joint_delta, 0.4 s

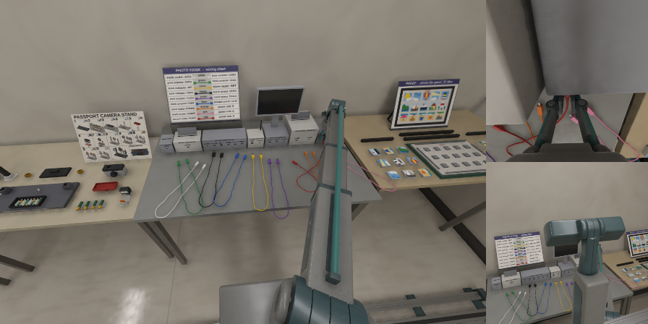R joints 27 88 198 265 1 -86 -27, 883 -413 904, 4 0 -100, 0 -100 0, 11. Torso joints 669. Base. Camera 35 162 1659, 68 -7 -73, -10 -100 0

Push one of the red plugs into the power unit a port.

R501500499499500499499514 B500500500
